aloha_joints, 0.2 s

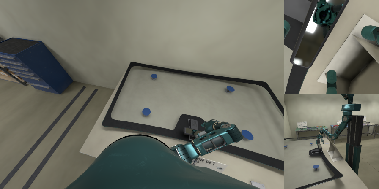R joints 77 28 86 27 -91 131, 225 -461 206, -9 0 -100, -92 39 8, 110, tips 0 -75 152, 50 29 152, -51 29 152. Torso joints 833. Base. Camera 105 -10 900, 60 -7 -79, -12 -99 0
[1.345, 0.496, 1.507, 0.473, -1.588, 2.293, 0.75, 0.000, -0.075, 0.152, 0.050, 0.029, 0.152, -0.051, 0.029, 0.152, 0.833, 0.000, 0.000, 0.000]

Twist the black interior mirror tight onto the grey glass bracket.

[1.409, 0.368, 1.767, 0.582, -1.578, 2.261, 0.81, 0.000, -0.074, 0.152, 0.057, 0.033, 0.153, -0.057, 0.032, 0.152, 0.833, 0.000, 0.000, 0.000]
